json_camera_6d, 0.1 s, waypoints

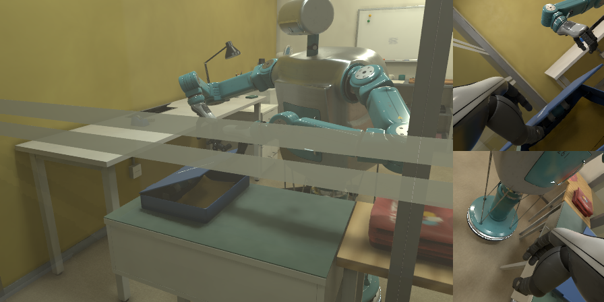R -85 -48 1383, -21 90 38, 82 37 -42, 36, tips 15 21 124, 21 71 125, 4 72 125. L -11 16 1036, -44 76 49, 77 60 -23, 21, tips 15 -22 125, 15 -72 126, 6 -43 74. Base. Camera 471, -2 -95 -30
{"right": {"position": [-0.085, -0.048, 1.383], "rotation": [0.524, -0.222, 0.822, 0.825, 0.373, -0.425], "gripper": 0.036, "thumb": [0.015, 0.021, 0.124], "index": [0.021, 0.071, 0.125], "middle": [0.004, 0.072, 0.125]}, "left": {"position": [-0.011, 0.016, 1.036], "rotation": [0.461, -0.274, 0.844, 0.770, 0.596, -0.227], "gripper": 0.021, "thumb": [0.015, -0.022, 0.125], "index": [0.015, -0.072, 0.126], "middle": [0.006, -0.043, 0.074]}, "base": [0.000, 0.000, 0.000]}

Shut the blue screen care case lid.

{"right": {"position": [-0.086, -0.047, 1.382], "rotation": [0.524, -0.222, 0.822, 0.825, 0.374, -0.424], "gripper": 0.036, "thumb": [0.015, 0.020, 0.125], "index": [0.021, 0.071, 0.125], "middle": [0.004, 0.073, 0.125]}, "left": {"position": [0.004, 0.065, 1.045], "rotation": [0.461, -0.276, 0.843, 0.772, 0.594, -0.228], "gripper": 0.020, "thumb": [0.015, -0.022, 0.124], "index": [0.015, -0.071, 0.126], "middle": [0.006, -0.043, 0.074]}, "base": [0.000, 0.000, 0.000]}
